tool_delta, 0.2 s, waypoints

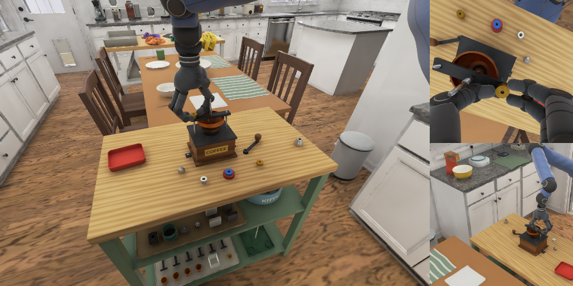R -73 353 600, 0 100 -1, -80 0 -60, 20, tips 0 -22 159, 15 20 160, -15 20 160. Base. Head -3 38. Camera 525, 0 62 79, 100 0 0

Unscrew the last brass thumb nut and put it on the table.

R500500500500500498493t500506500i500495500m500495500 B500500500 E501500
